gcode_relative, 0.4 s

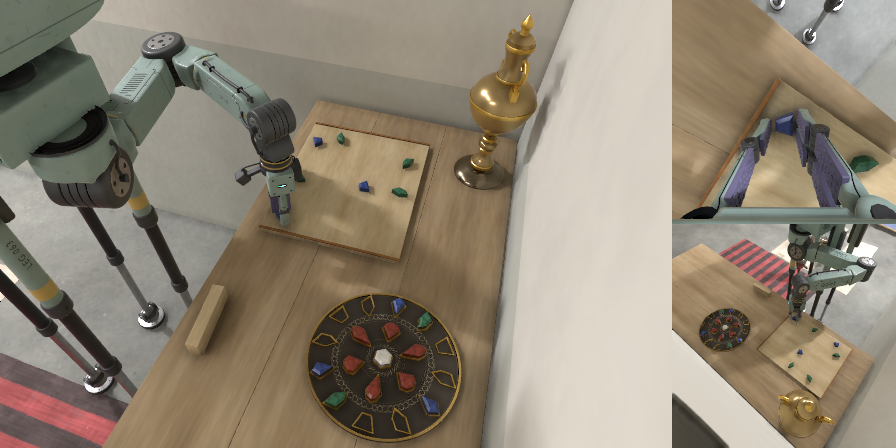R 463 226 37, 0 0 -100, -67 74 0, 32. Base. Camera 862 -341 794, -28 59 -76, 90 43 0

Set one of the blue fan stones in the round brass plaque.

G91 G1 X0.2 Y-0.1 Z-1.7 A0.0 B0.0 C0.0 S0.0
